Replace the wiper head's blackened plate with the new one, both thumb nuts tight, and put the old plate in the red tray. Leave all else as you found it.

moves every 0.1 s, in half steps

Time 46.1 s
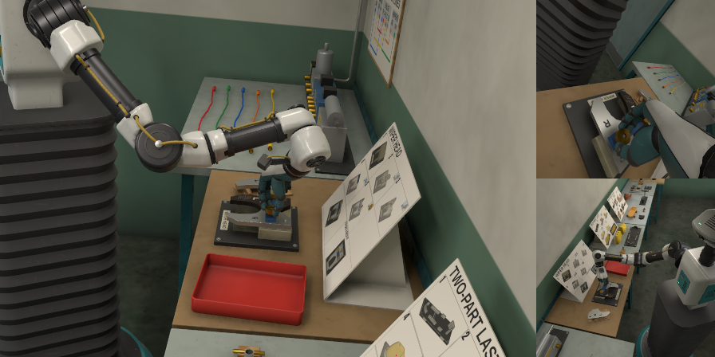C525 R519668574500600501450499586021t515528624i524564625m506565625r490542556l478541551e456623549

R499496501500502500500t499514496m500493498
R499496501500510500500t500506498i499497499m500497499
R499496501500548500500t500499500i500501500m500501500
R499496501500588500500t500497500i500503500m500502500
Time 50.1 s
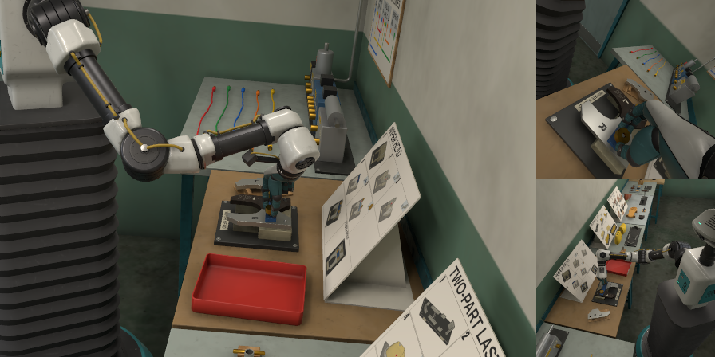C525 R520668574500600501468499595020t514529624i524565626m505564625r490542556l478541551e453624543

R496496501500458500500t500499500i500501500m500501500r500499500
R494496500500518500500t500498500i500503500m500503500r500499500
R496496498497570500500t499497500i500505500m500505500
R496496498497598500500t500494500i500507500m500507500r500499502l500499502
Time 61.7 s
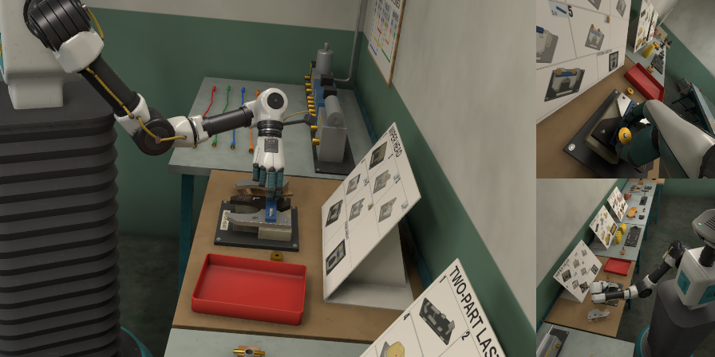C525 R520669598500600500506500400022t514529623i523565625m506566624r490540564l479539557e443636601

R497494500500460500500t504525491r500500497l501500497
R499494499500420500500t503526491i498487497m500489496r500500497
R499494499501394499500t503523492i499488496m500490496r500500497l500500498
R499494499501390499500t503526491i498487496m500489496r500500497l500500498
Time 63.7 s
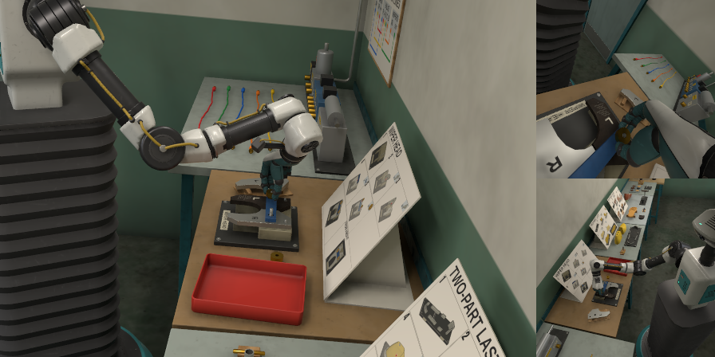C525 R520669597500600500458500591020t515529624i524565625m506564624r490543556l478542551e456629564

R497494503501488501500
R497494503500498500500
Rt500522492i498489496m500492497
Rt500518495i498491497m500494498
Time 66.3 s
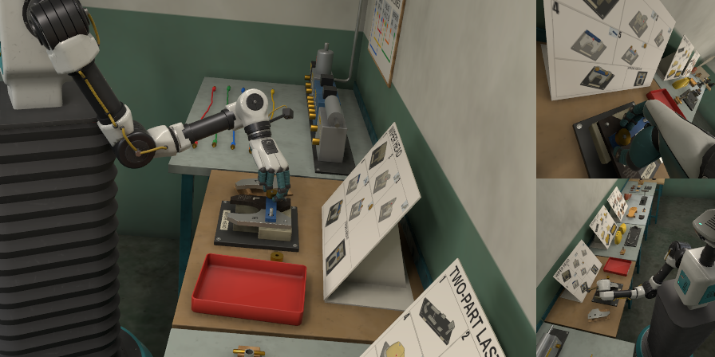C525 R520669598500600502546501411032t515523624i524570625m506570626r490540566l478539559e434642597

R496494501496586501500t500505500i500495500m500496500
R497494500497544503500t502504498i499502499m500500498r500500499
R497496500499486501500t503510497i499499499m500496497r500500497l501501498
R497496500500434500500t502515495i499496498m500493496
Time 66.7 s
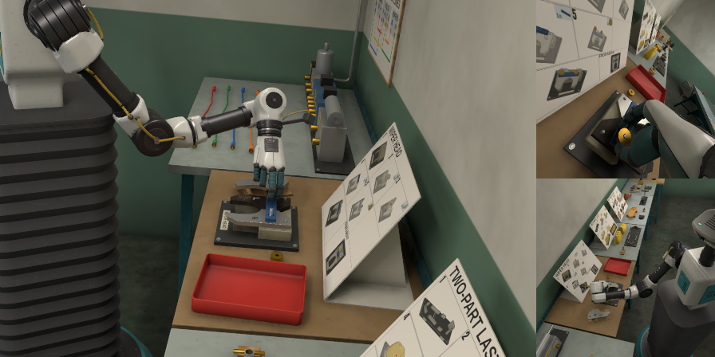C525 R521669598500600500513500401023t515527624i523566625m506566625r490540565l479539559e441637600

R494496500500400500500t501508498i500498500m500496499r500500497l501501497
R496496498500388500500t499509497i500498499m500496498r500500497
R499496499500388500500t498511497i499497499m500495498l500500498
R499496499500386500500t498513497i499495499m500494498r500500497l500500498
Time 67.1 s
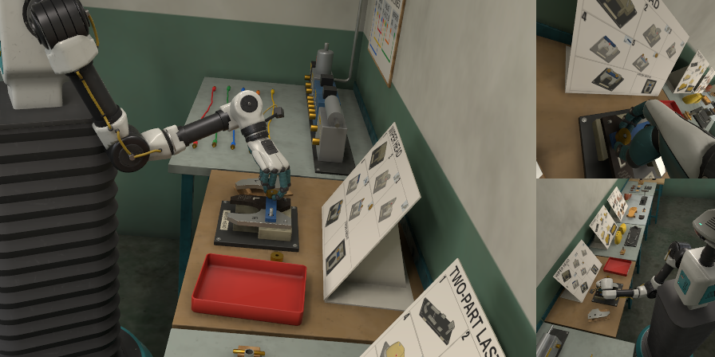C525 R520669598499600500576501435022t517528623i523565624m506565624r490540561l479540556e428645592

R499494499500386497500i499496499l500500498
R499494499500386497500t498515496i500495499m499494498r500501497l500501498
R499496499501388499500l500501498
R499496499501390499500r500501498l500501498
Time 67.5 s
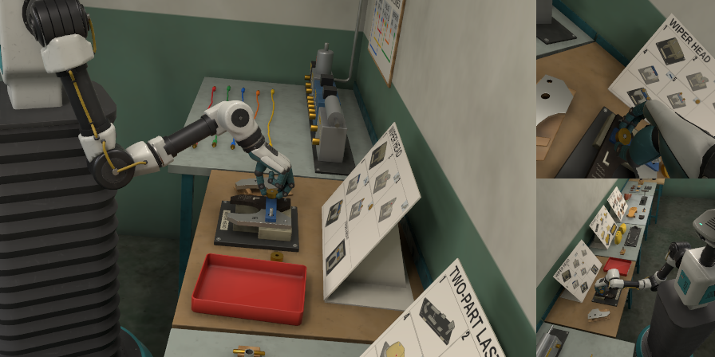C525 R520669598499600500600501509021t517528624i524564624m506565624r490541558l479541553e425648573

R500496500501390499500t497514496m500494498r500501498l500501498
R500496500500392500500
R501496499501390501500
R501496499501390501500t497514496r499501499
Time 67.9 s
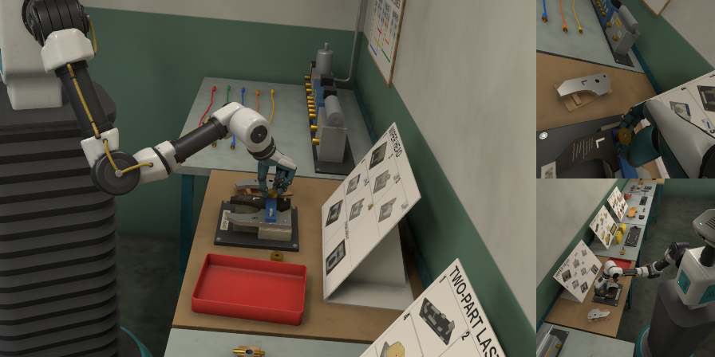C525 R520669598500600499566501575021t516528624i524564625m506565624r490542556l478542551e434641553

R501496499503390500500
R503496500503388500500
R503496500501386501500
R501496501501388501500
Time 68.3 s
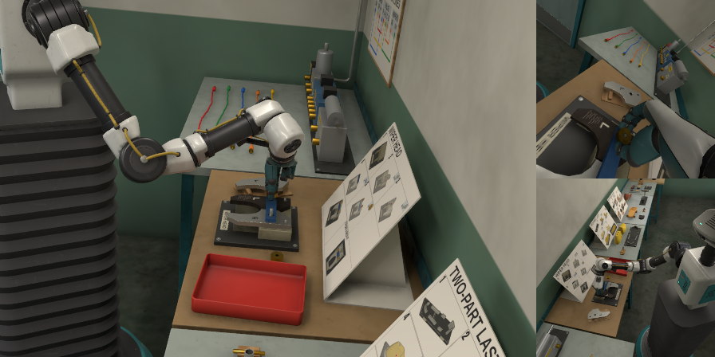C525 R520669597500600499494501600021t516529624i524565625m506566625r490542556l478542551e449633555

R501494504501408501500t498507498i499497499m500496499
R501494504501450501500t500501500i500499500m500499500
R500494503500504500500t500498500i500502500m500502500
R499496501500560500500t499496500i500504500m500504500
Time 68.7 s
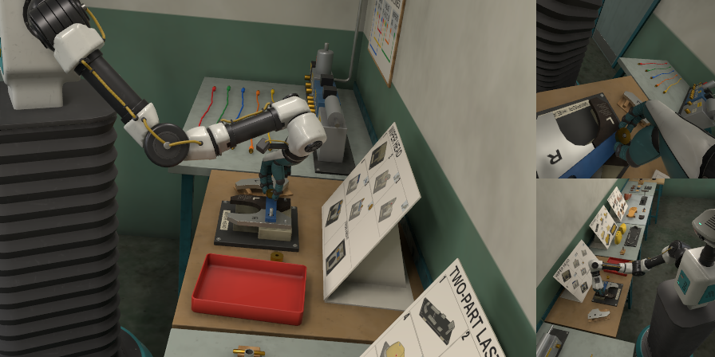C525 R520669597500600500458500591024t517527624i524566625m506566625r490542556l478542551e456629564

R497496500500596500500t498495500i500506500m500506500r500499502l500499501
R497496500500610500500t498494500i500506500r500499504l501498503
R496496501500612500500t499496500r501497504l501498506
R496496504500612500500r500499506l500499503
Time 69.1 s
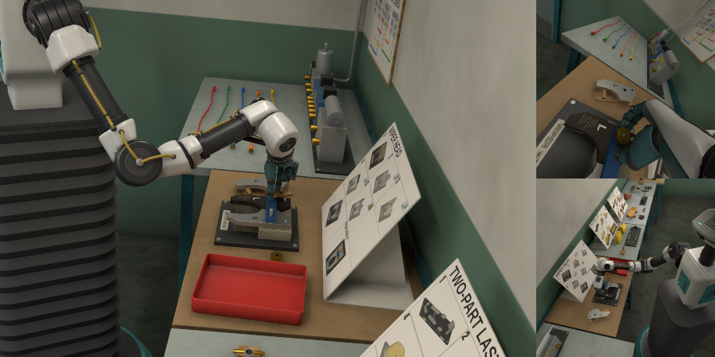C525 R520669597500600499518501598035t515522624i524572625m506572625r490541559l478540553e442636551

R497498506501612499500m500501500l500500502
R498498504501612499500r500500503l500500502
R499498501500612500500r500500502
R499498501497614500500r500500502
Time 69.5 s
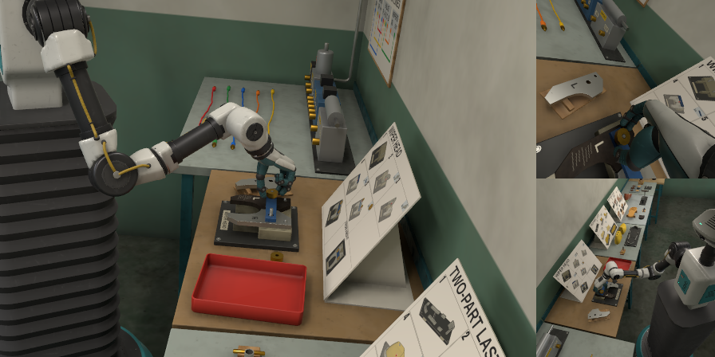C525 R520669598499600501587500549037t515521624i524573625m506573625r490540564l478539557e429645558

R499498501497612500500l500500502
R499498501497612500500r500500502
R499500501497614503500
R500500503497614503500l501500501
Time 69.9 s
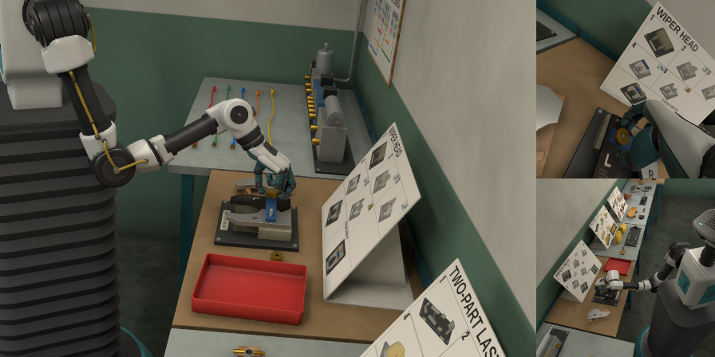C525 R520669597500600501599500483037t515521624i524573625m506573625r490540566l478539559e425648582

R498498504496612501500
R498498504497612500500
R497496503497612500500t500510500i500491500m500490500
R499496501499614501500t500511500i500489500m500489500
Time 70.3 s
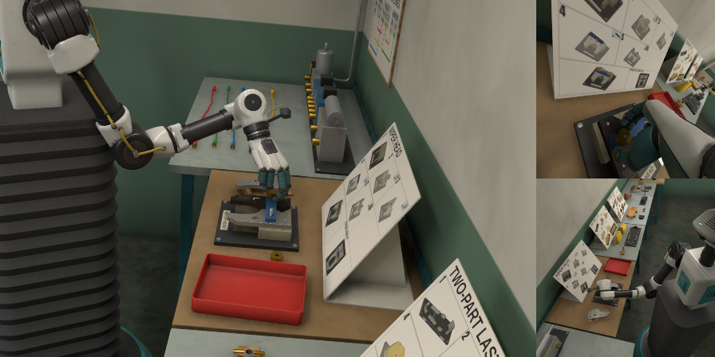C525 R520669598500600501549501413034t515522624i524571625m506571625r490540567l479539560e433642597

R499496501497594503500t500511500i500489500m500490500
R497494500497554503500t501501499i499503500m500502499r500501499
R496496501499520501500t502507497i499503499m500499497r500500497l500500498
Rt503513495i499499498m500495496
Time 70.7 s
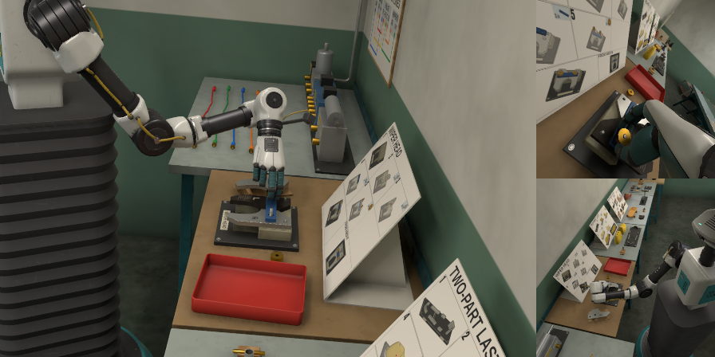C525 R520669598500600500507500400025t514527624i524567625m506567625r490540566l479539559e442636601

Rt502514496i499496499m500495498r500500497l501500497
Rt501514496i499494499m500493498r500500497
Rt501513497r500500497l501500498
R497494500500496500500t500508498i500497499m499495499r500500497l500500498
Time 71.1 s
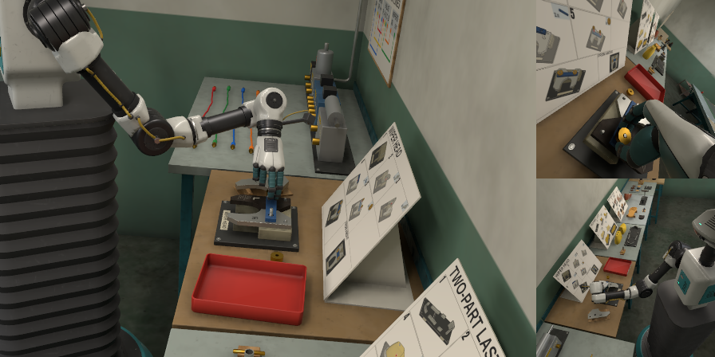C525 R520669598500600500507500400022t515529623i523565624m507566624r490540562l479540556e443636601

R497494500500460500500r500500497l500500498
R497496500500420500500i500498500l500500498
R496496498500394500500t500510498m500495499r500501497l500501498
R497496500501388499500t500512498i500497500l500501498
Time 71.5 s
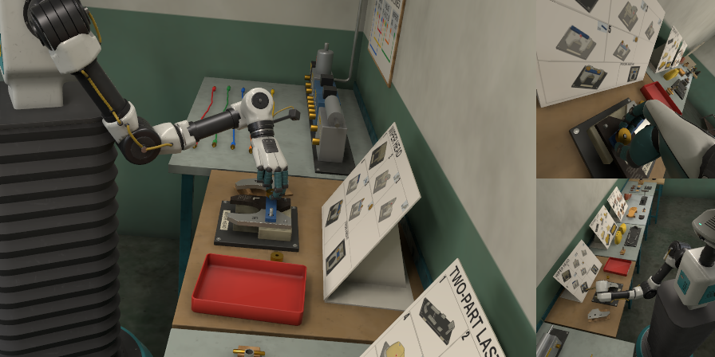C525 R520669598499600500542500409022t516528624i523565624m506565624r490540559l479540554e433642597

R497496500501386499500t499513497i499496499m500494498l500501498
R499496499501386499500t499515496i499495499r499501499
R499496499500386500500l500501499
R499496499501386499500t498517495i499494499m500492498r500501499l500501499
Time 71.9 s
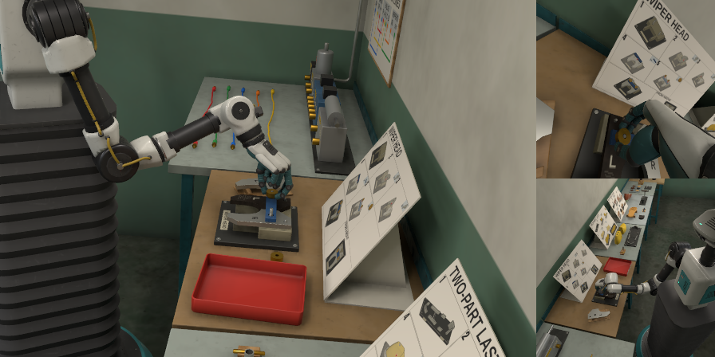C525 R520669598499600500597501476021t517528624i523564625m506565624r490541557l478541552e425648582

R499496499501390499500r500501499
R500496500501392499500r500502499
R500496500501390499500
R500496500503390500500
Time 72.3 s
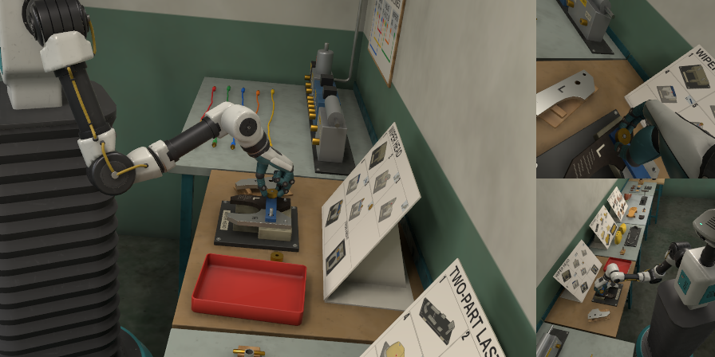C525 R520669598500600499586500550021t516528624i523564625m506564625r490543556l478542551e429645559

R500498500501392501500
R500498500501390501500
R500496500501388501500t496516495
R500496500501386501500
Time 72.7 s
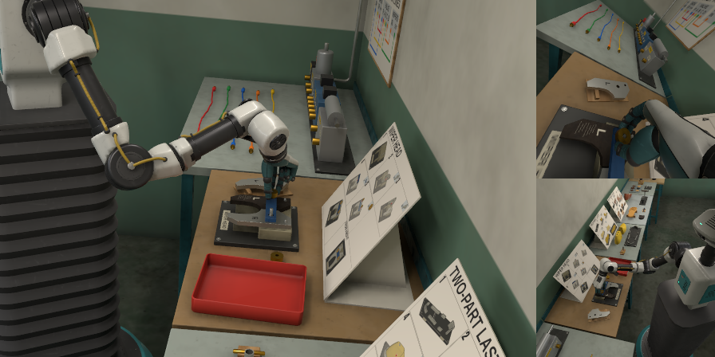C525 R520669597500600499526501596021t516529624i523564625m506565625r490543556l478542551e442636551

R501496501501388501500
R501496501501388501500t497514496i500494498m500493497
R500496503501420501500t499506498i500497499m500497499
R500496503t500499500i500501500m500501500
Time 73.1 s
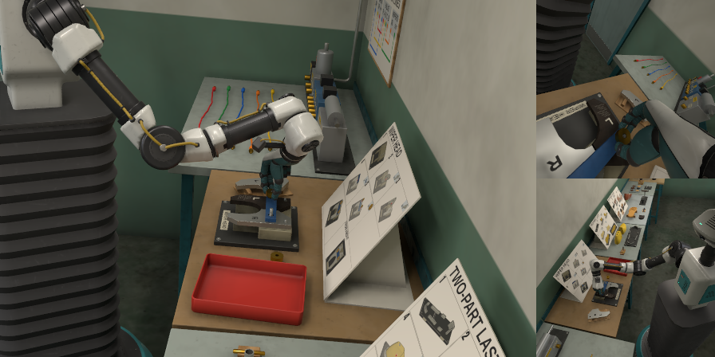C525 R520669597500600500457500590021t516528624i524564625m506565625r490543556l478542551e456629564

R499496501500526500500t500498500i499503500m500503500
R499496501499578501500t499496500i499505500m500504500
R497496500499608501500t499493500i499507500m500507500r500499502l500499501
R496496501500618500500t499494500i500506500m500505500r500498506l501498505
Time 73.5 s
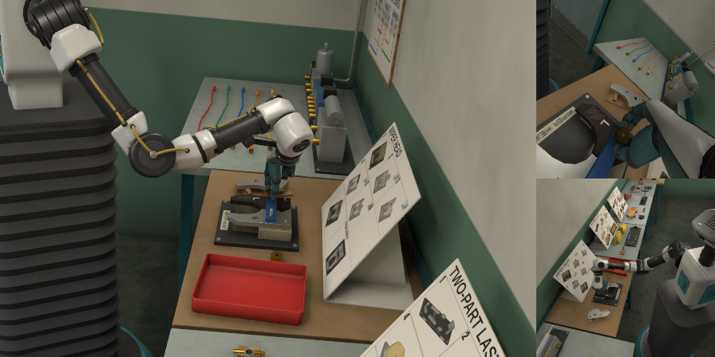C525 R521669597500600499497501600031t516524624i523570625m506570625r490543556l478542551e449633555

R494498503501616499500t499497500i501503500r500499504l500499504
R496498504501616499500r500499503l501498504
R498498504501614499500r500498504l501498503
R498498504500612500500l501499503
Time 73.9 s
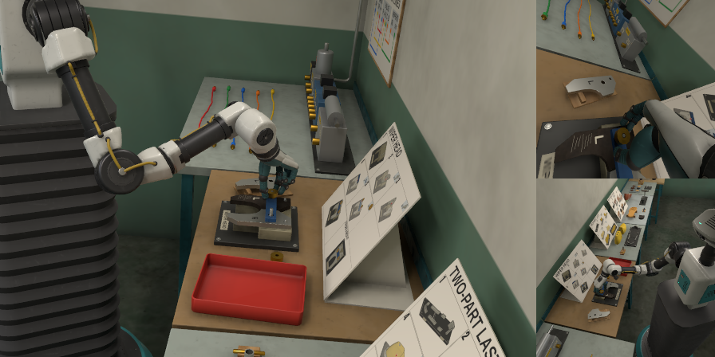C525 R520669597499600500571500571037t515521624i524573625m506573625r490540562l479539556e433642553

R500498503500608500500
R499498501497610500500r500500502l500500501
R499498501497612500500l500500501
R497500503499618501500r500501501l500500501
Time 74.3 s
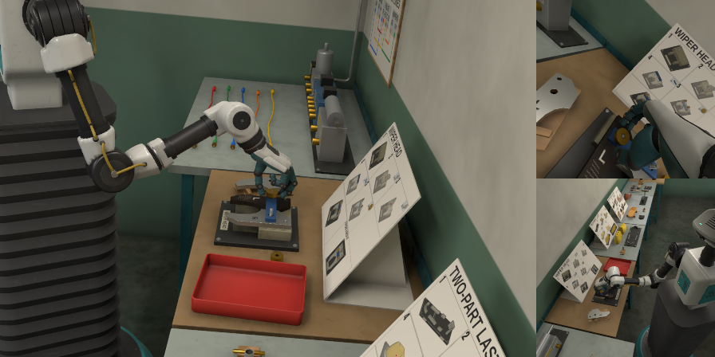C525 R520668597500600501600500501037t515521624i524573625m506573625r490539565l479538558e425648574

R498500504499618501500r500501501
R498498504497618503500
R498498504497618503500t500510500i500490500m500489500
R499498501497618503500t500512500i500488500m500488500
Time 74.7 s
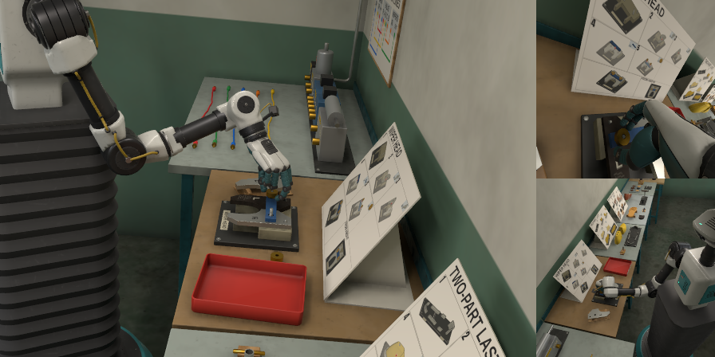C525 R520669597500600502569501428033t515523624i524571625m506571625r490540566l479539559e430645593

R499496501496600501500t500505500i500494500m500495500
R499496501496558501500t502504499i499502500m500502499r500500499
R497496503499502501500t503511497i499501499m500499498r500500497l500501498
R496496501500440500500t502515495i499496498m500495497l501500497
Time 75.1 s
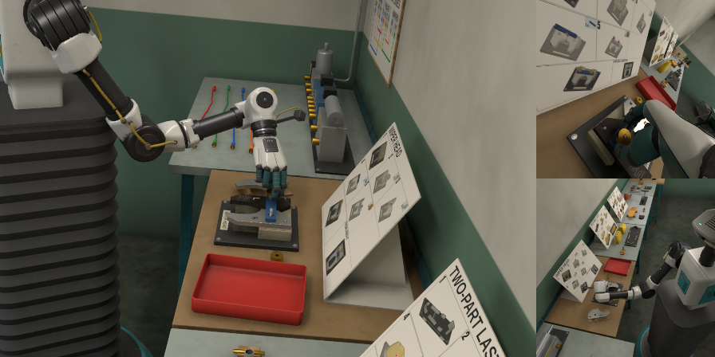C525 R521669598500600500534500406024t515527624i523566625m506567625r490540565l479539559e437640599

R494496500500400500500r500500497l501501497
R496496498500384500500t500515496i499493499m500492498r500500497l501501498
R497494497500380500500m500492498r500500497l501500498
R499494499499380499500t498515496r500500497l500500498
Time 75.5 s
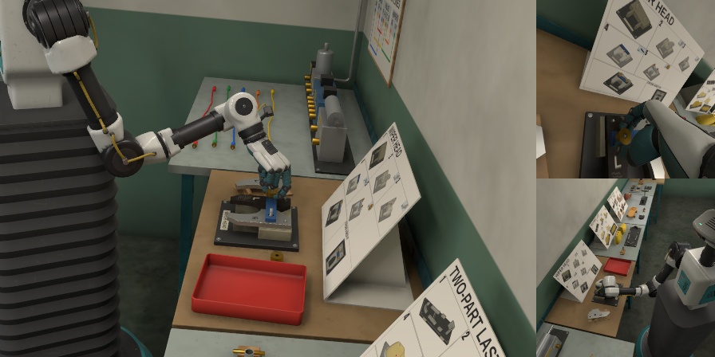C525 R520669598499600501589501454021t517529624i523564625m506565625r490540561l479540555e426647588

R499496499500382497500r500500497l500500498
R499496499501386499500t497516495i500495498l500500498
R499496499500388500500r500501497l500501498
R499496499500390500500
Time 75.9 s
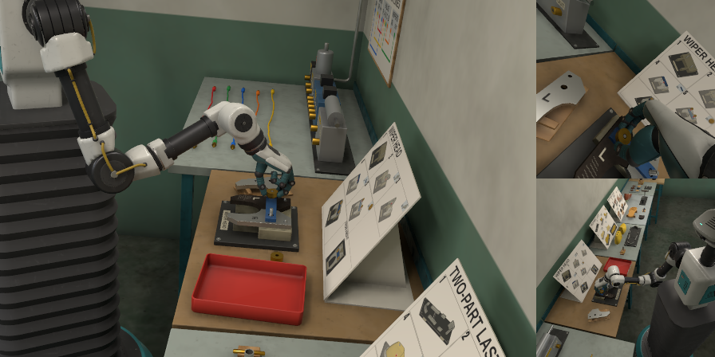C525 R520669598499600500595501532020t517529624i524564625m506565625r490540558l479540553e427647565

R500496500503392500500
R500496500503388500500t496516495r499501499l500501499
R501496499503386500500
R503496500501388501500
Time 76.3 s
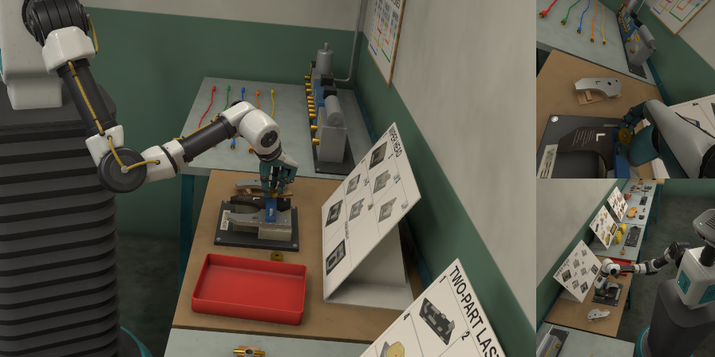C525 R520669597500600500545501589020t516529624i524564625m506565625r490542556l478541551e438638550

R503496500501388501500t497515496r500502499
R501496501501386499500
R501494501503384500500
R501494504501418501500
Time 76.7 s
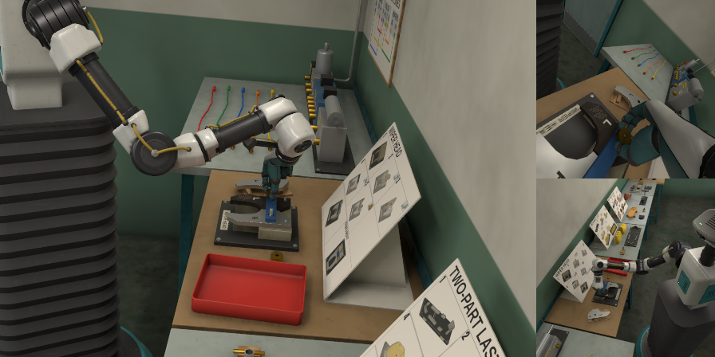C525 R520669597500600499479501598020t516529624i524564625m506566625r490543556l478542551e454630561

R501494504501460501500
hold
hold
R498494504500502500500t497512496i499495499m500493497
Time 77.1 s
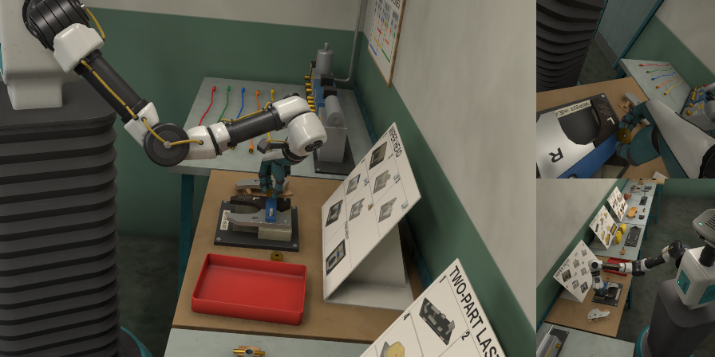C525 R520669597500600500453500588020t516530624i524564625m506566625r490543556l478542551e457628565

R501496504500510500500t499505499i499498500m500497499
R501496504500548500500t500499500i500501500m500501500
R500496503500588500500t500497500i500503500m500503500
R499496501500612500500t500496500i500504500m500505500
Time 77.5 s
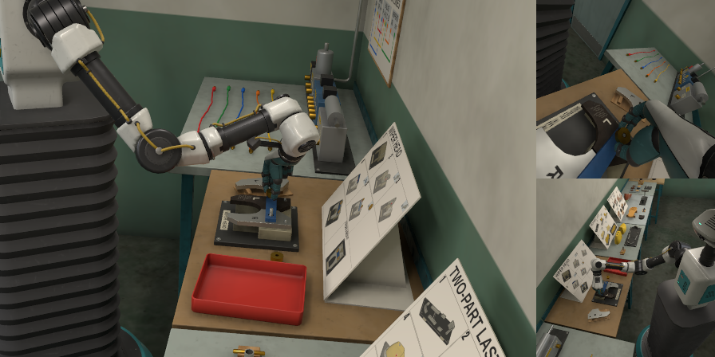C525 R520669597499600499483501598025t516527624i524567625m506568625r490543556l478542551e452631558

R497496503500618500500t500493500i500507500m500506500r500498504l500499501
R497496503501618499500m500504500l501498505
R496496504500618497500t499496500i500503500r500498507l500499504
R497498503499614499500r500500504l500499503
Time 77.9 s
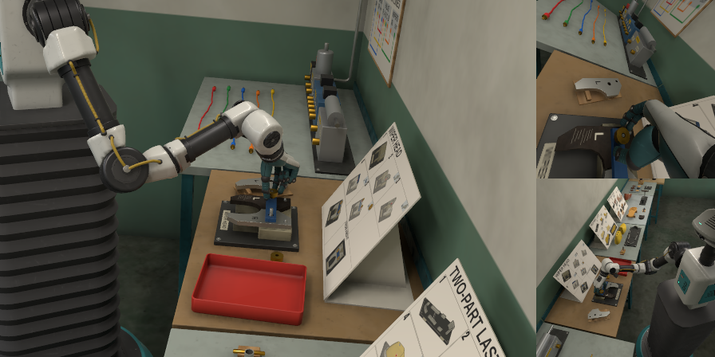C525 R520668597499600500560500580037t516521624i524573625m506573625r490541560l479540555e435640551

R498498504500610500500r500500504l500500502
R500498503500608500500i499500500r500500502
R499500501497610500500r500500502l500500502
R499500501496614501500r500500502
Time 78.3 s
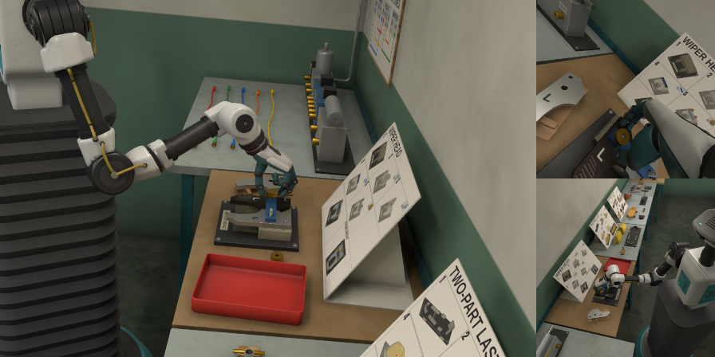C525 R520668597500600501599500515037t515520624i524573625m506573625r490541564l478540557e426648569

R497498503496616501500l500500502
R497498503496618501500r500499501
R497498503497618503500t500502500i500498500m500498500l501499502
R498498504499618501500t500512500i500489500m500488500
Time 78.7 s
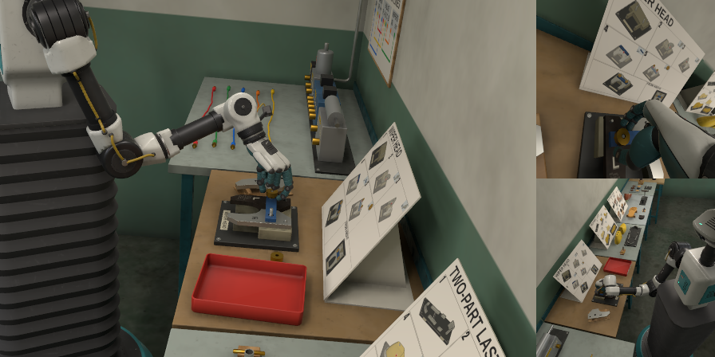C525 R520668597500600501579501438037t515521624i523573625m506573625r490540566l478539559e428646591

R498498504497616500500
R497496503496586501500t500502500i500499500m500499500
R499496501497542503500t502505498i500502499m500501498r500500499l500501499
R497496500500482503500t503512496i499499499m499498497r500500497l501500497
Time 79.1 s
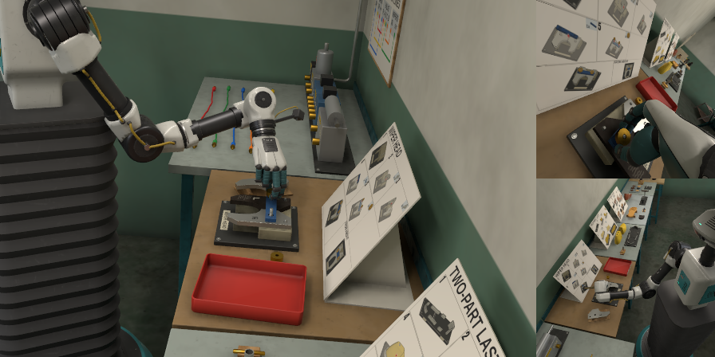C525 R520668598500600500531500405026t514526625i523567625m506567625r490540566l479539560e437639599

R497496500500426503500t502515496i499495499m499495498
R494496500500392500500t501513497r500500497l501500497
R496496498499382499500i500497499r500500497l501500497
R497496497499380499500t499513496
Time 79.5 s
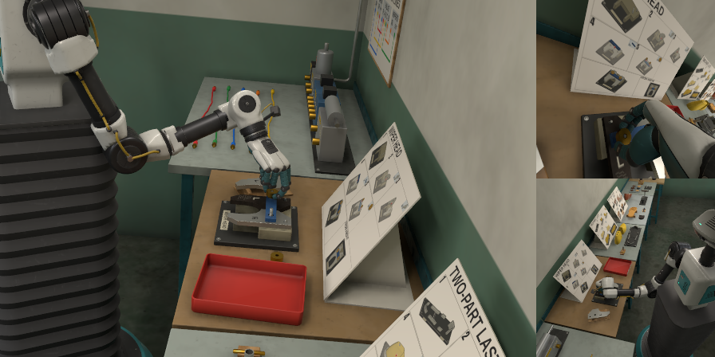C525 R520669598499600501581501441022t517529624i523565625m506566624r490540562l479539556e427646591

R497496497500380500500t498515496i500493499m500492498r500500497l500500498
R499496499501384499500r500500497l500500498
R500496497501388499500t497515496l500500498
R499496499500388500500t496516495i499495498m500494498r500501498l500501498
